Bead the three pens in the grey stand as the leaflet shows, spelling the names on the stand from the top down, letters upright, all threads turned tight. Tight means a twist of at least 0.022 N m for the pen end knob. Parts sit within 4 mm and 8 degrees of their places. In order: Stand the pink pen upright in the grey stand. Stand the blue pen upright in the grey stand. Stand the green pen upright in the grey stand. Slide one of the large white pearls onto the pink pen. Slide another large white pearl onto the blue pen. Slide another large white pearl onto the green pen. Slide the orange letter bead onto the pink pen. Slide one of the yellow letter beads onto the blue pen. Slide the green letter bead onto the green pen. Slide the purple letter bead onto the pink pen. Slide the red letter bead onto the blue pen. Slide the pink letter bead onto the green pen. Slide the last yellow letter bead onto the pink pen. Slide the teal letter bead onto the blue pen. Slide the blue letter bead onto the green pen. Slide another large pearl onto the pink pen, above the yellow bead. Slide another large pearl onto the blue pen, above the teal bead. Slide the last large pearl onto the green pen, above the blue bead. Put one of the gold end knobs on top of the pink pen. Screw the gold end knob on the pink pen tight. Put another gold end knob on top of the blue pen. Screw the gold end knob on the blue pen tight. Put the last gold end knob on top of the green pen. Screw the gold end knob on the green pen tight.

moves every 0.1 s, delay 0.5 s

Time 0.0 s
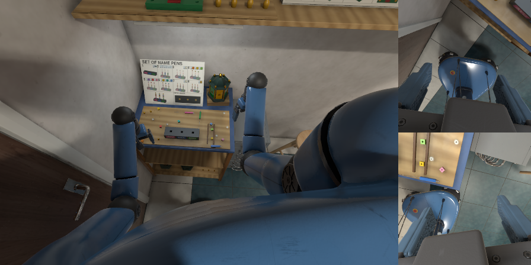C560 R558677376500600500594500535094e550644301 L433683339500600500594500535094e442644262

hold
B501500498
B505500493
R500500500 B510500486
B515501479
B519501472
B523500467
B527500462
B530500457
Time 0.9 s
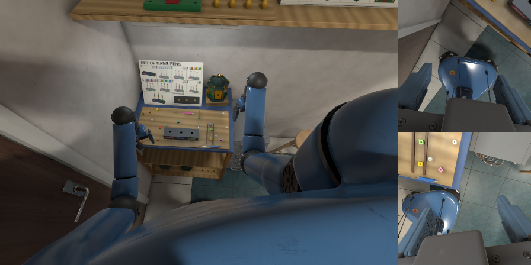C560 R558677377500600500594500535094e550644302 L433683340500600500594500535094e441644263

B532500454
B533500452
B534500451
B534500450
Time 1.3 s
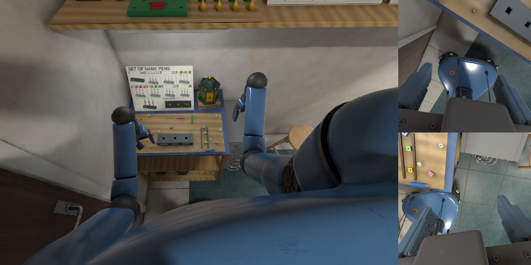C560 R558677377500600500594500535094e550644300 L433683340500600500594500535094e442644260

B533500451
B532500453
B531500456
B528501460
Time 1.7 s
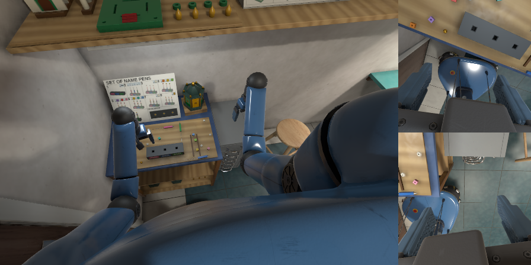C560 R558677376500600500594500535094e550644300 L433683340500600500594500535094e442644260

B524501464
B520500470
B517500476
B512501483
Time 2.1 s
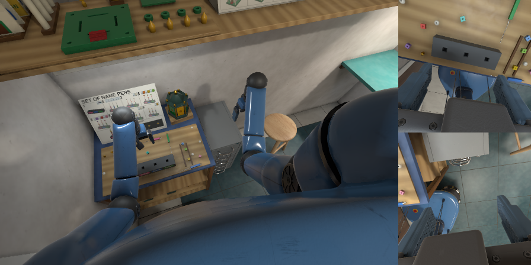C560 R558678376500600500594500535094e550644300 L433684339500600500594500535094e442644260

B507501490
hold
hold
L497505500502507501495
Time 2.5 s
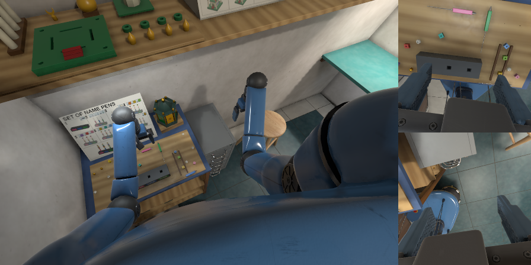C560 R558678376500600500594500535094e550644300 L433684339500600500594500535094e442644261

L493512504504515501484
L489520507507522501500
L485526510509529501477
L484529510510533500500
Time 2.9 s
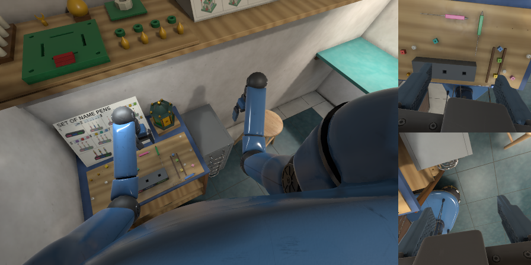C560 R558678376500600500594500535094e551644300 L433684339500600500594500535094e442644262

L484529509510534499489
L485529508510534498500
L486529509510534497488
L487529509510534495500
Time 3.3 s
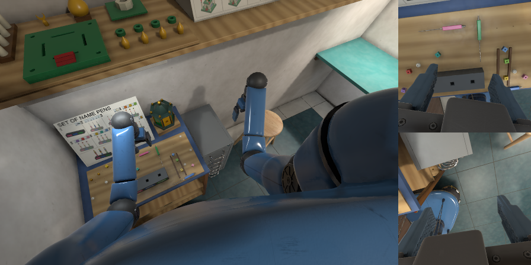C560 R558677376500600500594500535094e550644301 L429690342500600507600500509071e441645260

L487529508509534494490
L487527507508532494500
L488525506506529493496
L491519504504523494500
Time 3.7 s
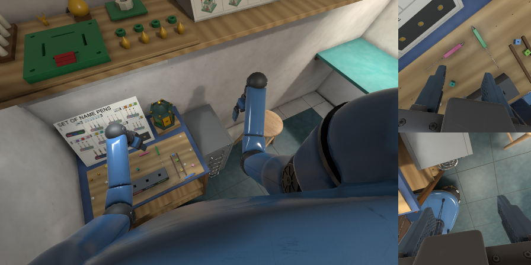C560 R558677377500600500594500535094e550644301 L422703346509598520591500459048e438646257

L494512503503516497500
L497506500502508499500
hold
hold
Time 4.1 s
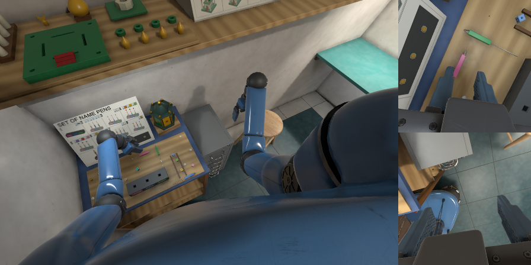C560 R558677376500600500594500535094e550644301 L417716349529593522560500420029e431643263

hold
R500500500 L500500500
R500504500e500505500 L500505501e499503502
R500512500e500513500 L500512501e499511502
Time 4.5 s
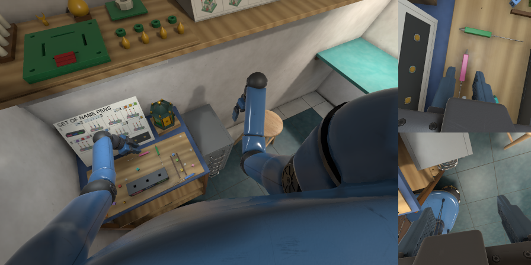C560 R558678376500600500594500535094e551644301 L415721350538591518543500410029e424636273

R500520500e500519500 L500519500e499518501
R500522500e500521500 L500522500e499519501
R500521500e500520500 L500521500e499519501
R500516500e500519501 L500515499e501521498
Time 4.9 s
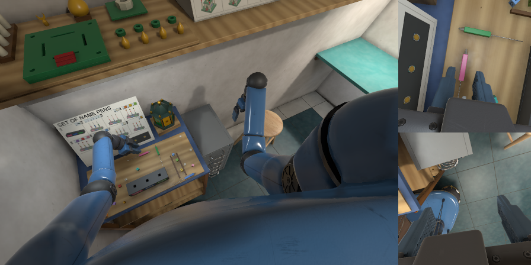C560 R558678377500600500594500535094e550644301 L415721350538591519543500410029e424636273

R500507499e500511501 L500507499e501513498
Re500503501 Le500504500
L500499500
hold
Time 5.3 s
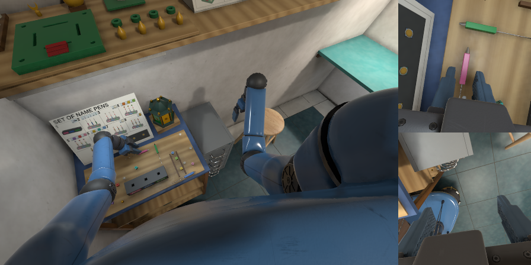C560 R558679376500600500594500535094e550643301 L415722350538591518543500410029e423634274

R500500500
L500501500
L500506499
L501512499
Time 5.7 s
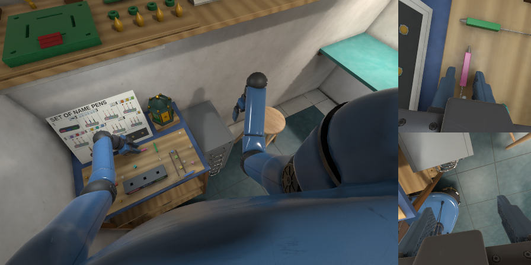C560 R558677376500600500594500535094e550644301 L415721350538591518543500410029e424636273

L501514499
L500511500500500500479
L500506500
L500502500
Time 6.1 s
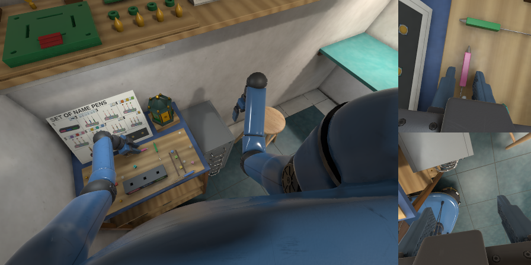C560 R558678376500600500594500535094e550644301 L415721350538591518543500410029e424636273

hold
L500500500
hold
hold
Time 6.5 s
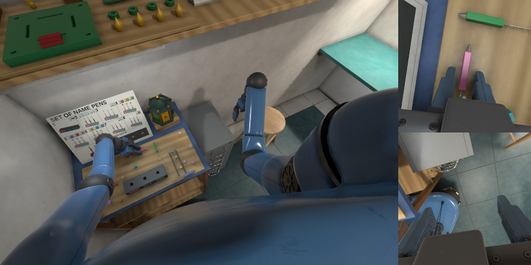C560 R558678376500600500594500535094e550644301 L415727350538591518543500410029e422633277

L500500500500500500497
hold
hold
hold
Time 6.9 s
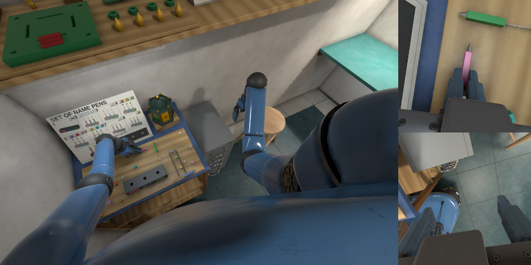C560 R558678377500600500594500535094e550644301 L415727350538591518543500410010e422632278

hold
L500491500
L500483498499500502500
L501482490495500509500
L501484481492500516500
L500484476490500521500
L500484470487500526500
L499483466485500530500
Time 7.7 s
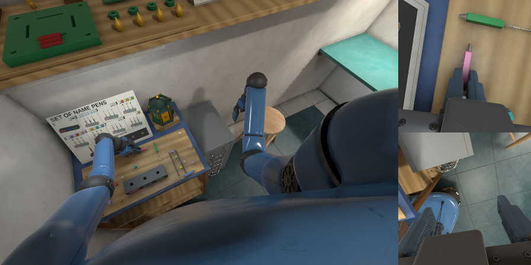C560 R558678376500600500594500535094e550644301 L415724350538591518543500410010e422633276

L498483464484500532500
L499482464484500532500
L499483464484500532500
L499485464484499533500
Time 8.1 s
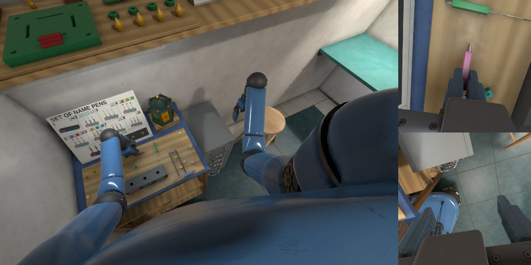C560 R558678377500600500594500535094e550644301 L415717342513599506543500410010e431642265

L500486465484499533500
L501488465484500532500
L502493465485500529500
L503498468488500524500
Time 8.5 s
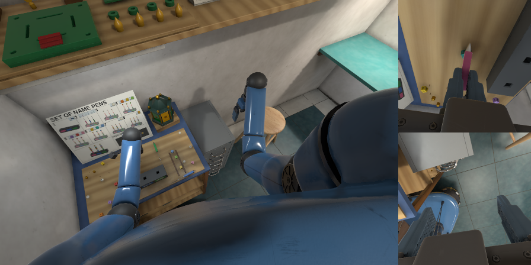C560 R558678376500600500594500535094e550644301 L414710326466593484543500410010e441646257

L503502477493500515500
L502505486496500506500
L501504493
L501502497
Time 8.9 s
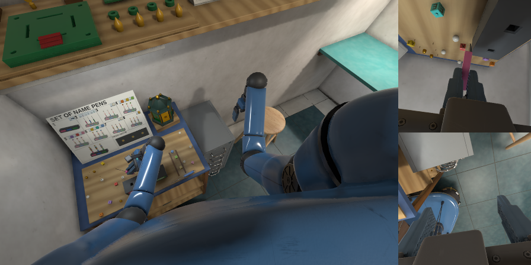C560 R558678376500600500594500535094e550644301 L414704311428561465544500410010e448647254

hold
hold
L500503499
L500506499
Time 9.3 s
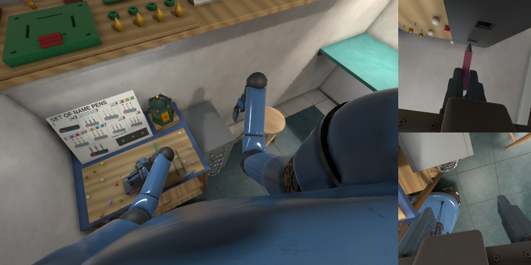C560 R558678376500600500594500535094e550644301 L415705302418542461543500410010e450647253

L500508500
L500507501
L500506500
L500505500
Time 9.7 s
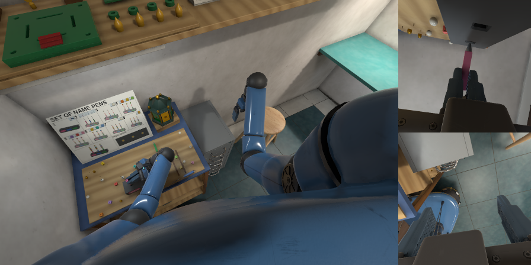C560 R558678376500600500594500535094e550644301 L416706301419542461543500410010e450648253

L500505500
L499506500
hold
L499507500
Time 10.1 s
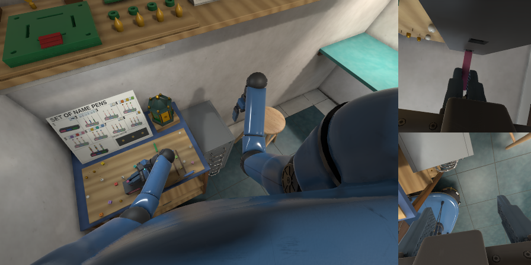C560 R558678376500600500594500535094e550644301 L415709301419542460544500410010e451647255

hold
hold
hold
L498505500
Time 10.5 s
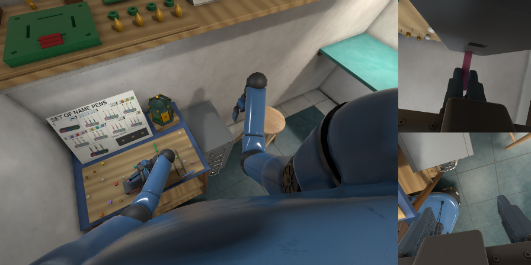C560 R558678377500600500594500535094e550644302 L415709302418541460544500410010e450647257

L499504500
L499503500501500498500
hold
L500503500
L500502499
hold
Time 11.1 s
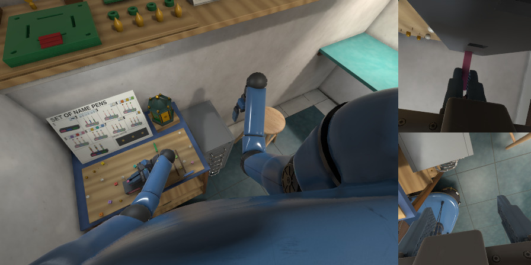C560 R558678377500600500594500535094e550644301 L415709302418541460544500410010e451647257

L499502499
hold
L499502500
hold
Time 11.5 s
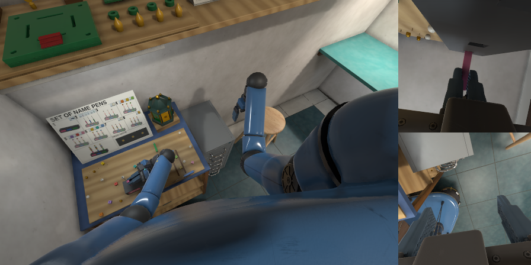C560 R558677377500600500594500535094e550644301 L415709301418541460544500410010e451647256

L499502501
hold
L500502502
L501502502
hold
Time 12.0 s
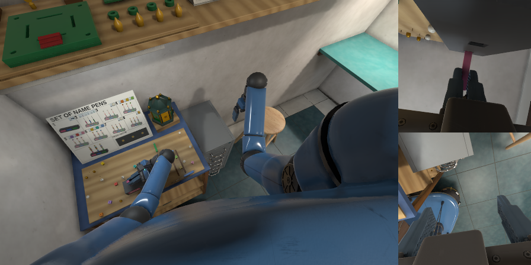C560 R558677377500600500594500535094e550644301 L415709301418542460544500410010e451647255

L502502502
L503502502
L503502501
L503502500
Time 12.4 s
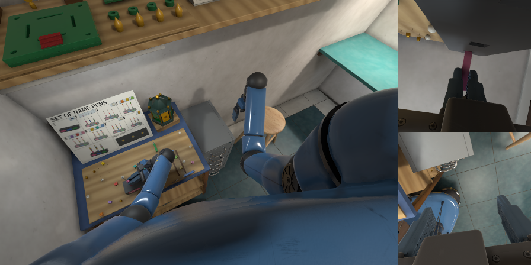C560 R558677377500600500594500535094e550644301 L415709302418541460544500410010e451647256

L503502500
L503502499
L502501498
L501502497
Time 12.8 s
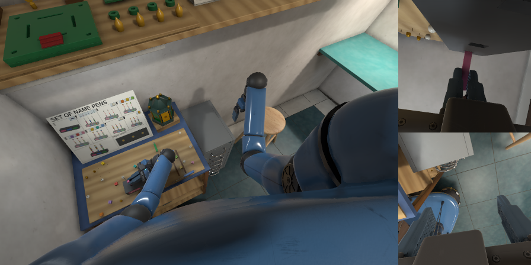C560 R558677377500600500594500535094e550644301 L416709302418541460544500410010e451646257

L500502497
L499502497
L498502496
L497502496
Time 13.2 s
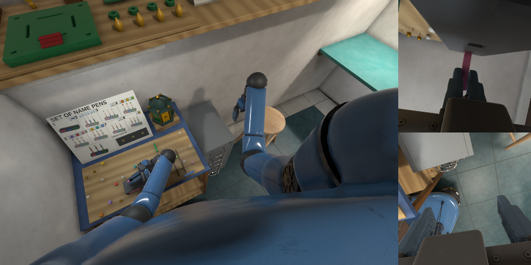C560 R558678376500600500594500535094e550644301 L416709301418541461544501410010e451647256

L496502496
L495502497
L499501497
L500501498499501500500
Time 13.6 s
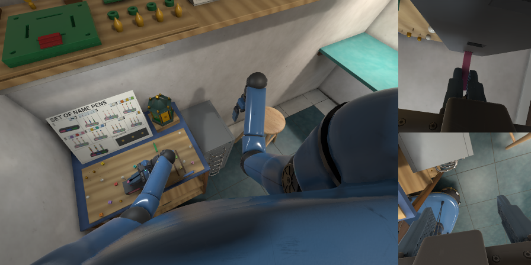C560 R558678376500600500594500535094e550644301 L416709301418542461543501410010e451647255

L500502498499502500500
L500502499499502500500
L500502499
L500502499501501498500
